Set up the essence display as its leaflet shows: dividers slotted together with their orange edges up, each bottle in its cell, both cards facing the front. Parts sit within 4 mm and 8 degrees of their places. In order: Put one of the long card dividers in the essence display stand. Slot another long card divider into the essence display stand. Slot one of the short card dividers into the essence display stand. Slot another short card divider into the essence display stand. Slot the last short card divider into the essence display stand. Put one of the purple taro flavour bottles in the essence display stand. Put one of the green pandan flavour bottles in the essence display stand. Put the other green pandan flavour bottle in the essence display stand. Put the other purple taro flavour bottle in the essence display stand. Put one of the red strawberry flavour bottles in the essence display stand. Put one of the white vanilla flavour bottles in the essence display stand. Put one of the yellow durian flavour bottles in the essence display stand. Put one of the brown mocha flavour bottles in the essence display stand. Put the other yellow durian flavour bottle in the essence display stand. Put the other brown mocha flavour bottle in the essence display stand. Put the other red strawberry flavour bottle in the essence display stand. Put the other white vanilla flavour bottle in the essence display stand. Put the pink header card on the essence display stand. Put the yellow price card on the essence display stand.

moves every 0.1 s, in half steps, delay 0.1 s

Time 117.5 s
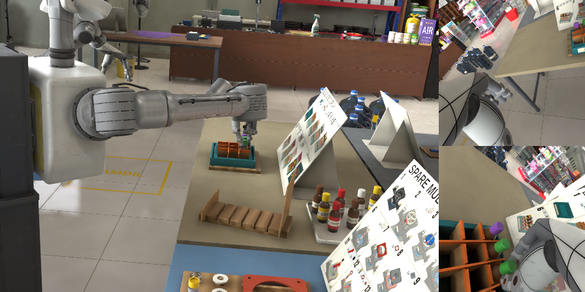C518 R534640688518598491571493570009t515532634i517567636m507548570r489545562e527578588 L403600734500600500422500438104t509510633i525388635m507387635r489387631e317605701

Rt499494500i499507500m500500502r500499503
Rt499495500m500498504r500499506
Ri500504500m500499508r500499506
Rt500500501r500499506
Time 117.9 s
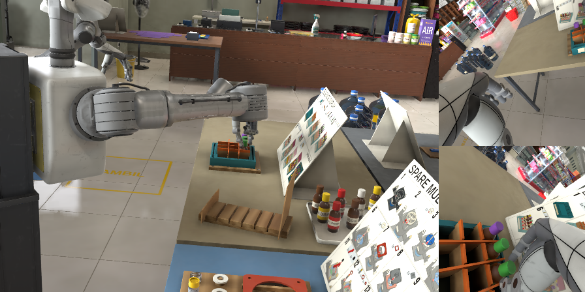C518 R534640688518598491571493570017t515526634i516574636m507546574r489544567e527578588 L403600734500600500422500438104t509510633i525388635m507387635r489387631e317605701

R500488497t500501500m500501505
R500472497m500500502
R501452491m500501502r500500501
R504440481500502500500
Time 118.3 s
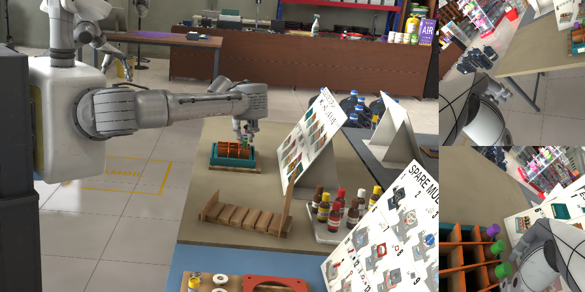C518 R534635688519598491571493570017t515527634i516574636m507546579r489543571e528576587 L403600734500600500422500438104t509510633i525388635m507387635r489387631e317605701

R512436457500502503500e520462465
R523436430e533456438
R532444412500502503500e540462418
R539452405500502503500e540472408
